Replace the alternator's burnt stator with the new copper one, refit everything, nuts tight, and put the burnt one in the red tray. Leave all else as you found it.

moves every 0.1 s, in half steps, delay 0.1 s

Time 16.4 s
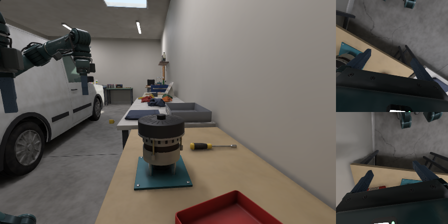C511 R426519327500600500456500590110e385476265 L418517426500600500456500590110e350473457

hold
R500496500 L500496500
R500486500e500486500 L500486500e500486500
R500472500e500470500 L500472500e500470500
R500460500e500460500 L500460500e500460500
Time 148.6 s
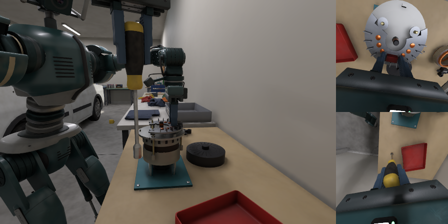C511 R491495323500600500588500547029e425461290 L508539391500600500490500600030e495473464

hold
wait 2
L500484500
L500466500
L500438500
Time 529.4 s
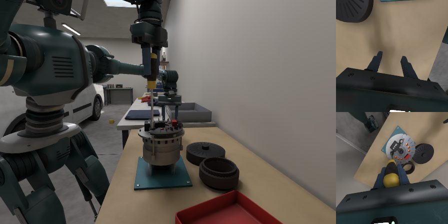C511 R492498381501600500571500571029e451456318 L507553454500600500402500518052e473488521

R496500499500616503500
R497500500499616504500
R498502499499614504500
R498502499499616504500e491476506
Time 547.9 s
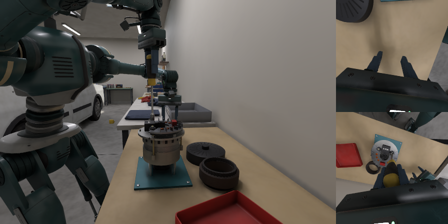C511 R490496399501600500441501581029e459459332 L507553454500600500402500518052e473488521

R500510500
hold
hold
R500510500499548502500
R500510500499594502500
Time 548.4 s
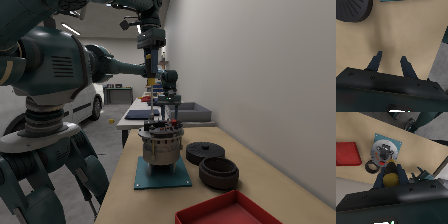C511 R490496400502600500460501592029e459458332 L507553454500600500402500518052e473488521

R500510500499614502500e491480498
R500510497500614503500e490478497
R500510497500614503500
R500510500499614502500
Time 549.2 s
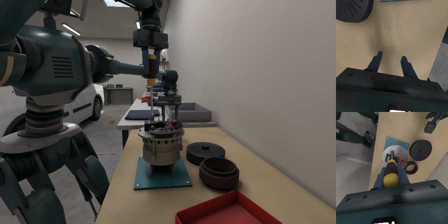C511 R490496399500600499595500531029e455450333 L507553454500600500402500518052e473489521

R500510500499616502500e486472505
R500510500499616502500e486474505
R501510498500616503500e486476505
R501510498500614503500
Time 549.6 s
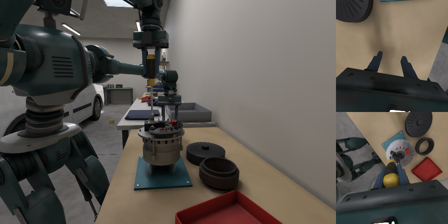C511 R490496399500600499591500459029e452443334 L507553454500600500402500518052e473488521

R500510500499614502500
R498510499499616502500
R498510499500616503500
R498510499500616503500e482472514
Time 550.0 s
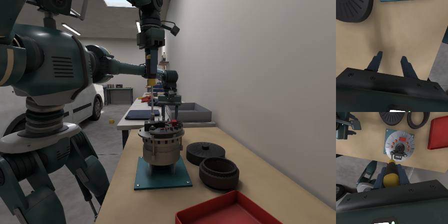C511 R490497399500600501531501405029e449438335 L507553454500600500402500518052e473489521

R500510500499614504500e481468518
R500510500499616504500
R499510502499616504500
R497510500500616503500
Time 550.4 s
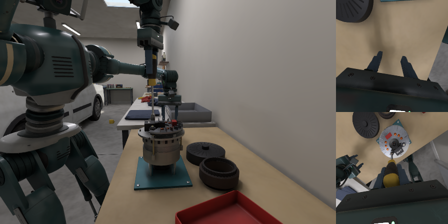C511 R490497399500600500441500419029e444431339 L507553454500600500402500518052e473488521

R497510500502616504500
R500510500502616504500
R499510502500616503500e475470534
R499508502502608501500e473472535
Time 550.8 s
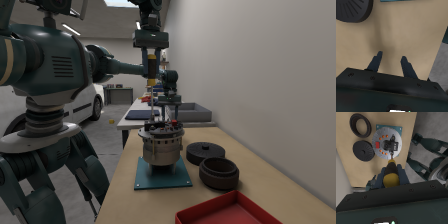C511 R490497399501600500401501489029e439425344 L507553454500600500402500518052e473488521

R502502501502568501500e482482521
R502494501502520501500
R502492501501460498500
R500494500501414498500
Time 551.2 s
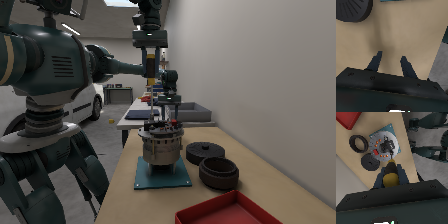C511 R490496399501600501400501495029e437423346 L507553454500600500402500518052e473488521

R498498499501392498500
R501500498500388497500
R500500500500388497500
R499500502500390500500e523528482
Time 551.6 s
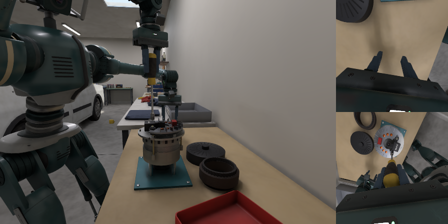C511 R490496399500600501444501417029e443430339 L507553454500600500402500518052e473488521

R500500500500388500500
R500500500500388497500
R500500500500388497500
R500500500501388498500
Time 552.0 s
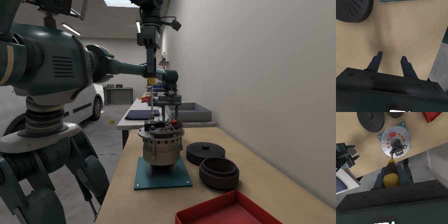C511 R490496399499600500513500401029e448436336 L507553454500600500402500518052e473488521

R500500500501386498500e517528490
R500502500501388498500
R499500502500386500500
R500500500500388500500e515524496
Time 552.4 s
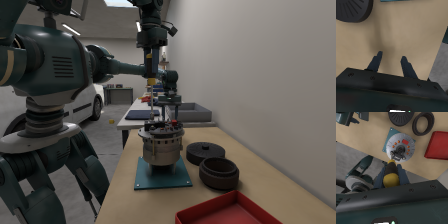C511 R490496399499600500583501444029e452443334 L507553454500600500402500518052e473488521

R500502500500388497500
R500500500501388498500
R500500500500388500500
R502500501500388500500e511522498
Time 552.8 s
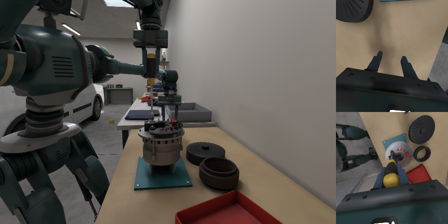C511 R490496399500600499594501533029e455449333 L507553454500600500402500518052e473488521

R500502503501388498500
R499500502501388498500
R500500500500386500500
R500500500500386500500e507518500
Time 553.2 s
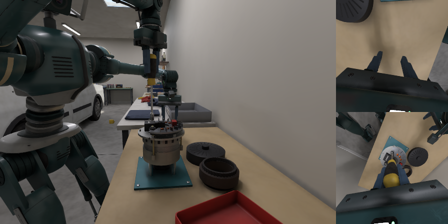C511 R490496399500600499548501588029e457454332 L507553454500600500402500518052e473488521

R500500503501388498500
R499500502501386498500
R500500500501388498500
R500502500498394499500
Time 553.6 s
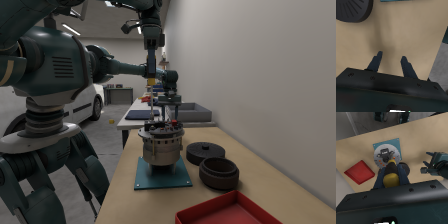C511 R490496399501600500458500591029e459458332 L507553454500600500402500518052e473489521

R502506501498432499500e503508500
R500510500500476500500
R500510500
hold
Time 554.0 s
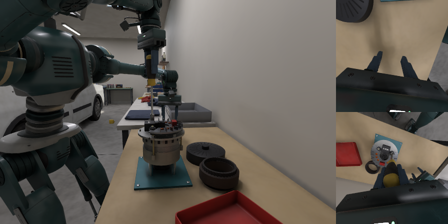C511 R490496400502600500440501580029e459459332 L506553454500600500402500518052e473488521

hold
R501510498500546500500
R501510498499594502500
R501510498499614502500
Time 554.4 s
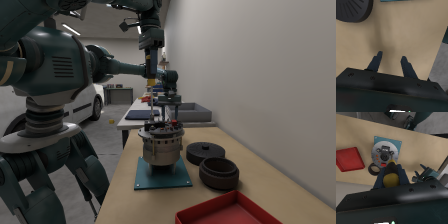C511 R490496399501600500479501598029e459458332 L506553454500600500402500518052e473489521

R500510500499614502500
R501510498499616502500
R501510498499614502500e490478500
R500510497499616502500e488476499
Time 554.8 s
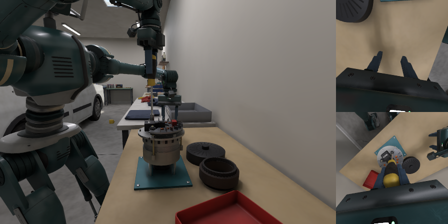C511 R490496399501600499558500581029e457454332 L507553454500600500402500518052e473489521

R500510497499614502500e490480500
R500510497499616502500e492480501
R500510497499614502500e490478503
R498508499500616503500e489478504
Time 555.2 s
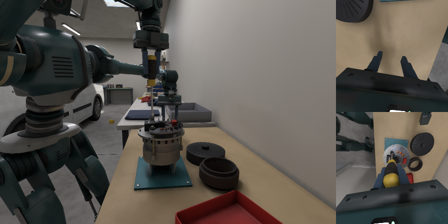C511 R490498399500600499599500511029e455449332 L507553454500600500402500518052e473488521

R498500499499614502500e488474506
R497498500499614502500
R500500500499612502500
R500500500500614503500
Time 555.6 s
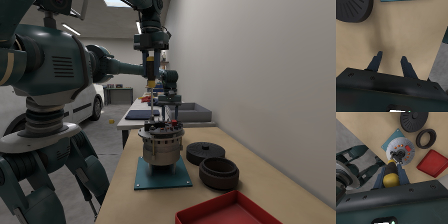C511 R490498399499600500574500433029e452444333 L507553454500600500402500518052e473488521

R500500500500612503500e483470510
R500500500499612502500
R499500502499612502500
R500500500499612502500
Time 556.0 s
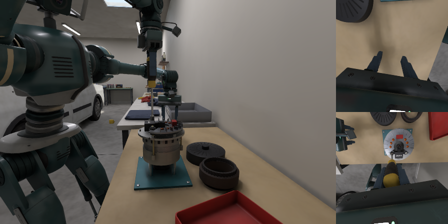C511 R490498399499600500510500401029e449438335 L507553454500600500402500518052e473488521

R500500500499612502500
R500500500499612502500
R500500500499610502500e474466521
R500500497499612502500
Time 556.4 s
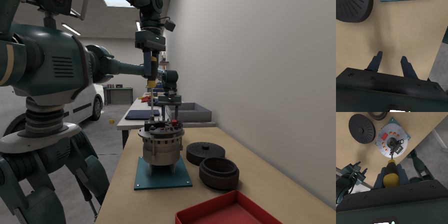C511 R490498399499600501426500433029e444432339 L507553454500600500402500518052e473489521

R500500497499612502500
R500500500497612500500
R500498500497606500500
R501490498497568500500
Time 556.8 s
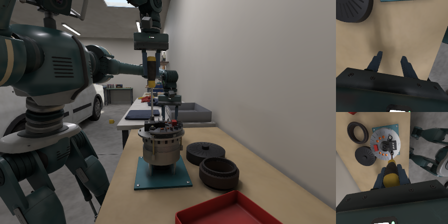C511 R490498399500600501400500497029e439425344 L507553454500600500402500518052e473489521

R501484498498518499500
R500486497498456499500
R500494500498410499500
R500498500500392500500
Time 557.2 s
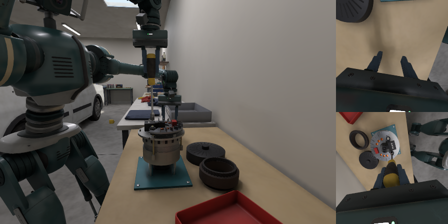C511 R490496399501600500403501475029e440426343 L507553454500600500402500518052e473489521

R500500500501388498500e523528472
R500500500501388498500
R499500502500388500500
R500500500500386500500
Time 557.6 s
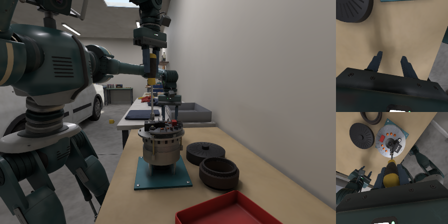C511 R490496399499600500463500407029e445433338 L507553454500600500402500518052e473488521

R500500500501388498500e519528484
R500500500501388498500
R499500502501386498500
R500502500501386498500
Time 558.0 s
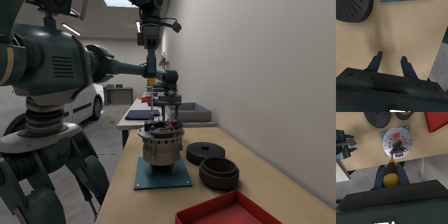C511 R490496399499600500534500406029e450440335 L507553454500600500402500518052e473488521

R500502500501386498500e515526494
R500500500500388500500
R500500500498386499500
R500500500500386497500
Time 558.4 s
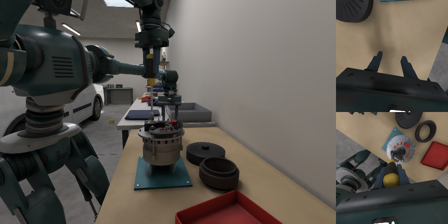C511 R490496399499600499593500463029e453446333 L507553454500600500402500518052e473489521

R500500500501388498500e511522496
R500500500500386500500
R502500501500388500500
R500500503500388500500
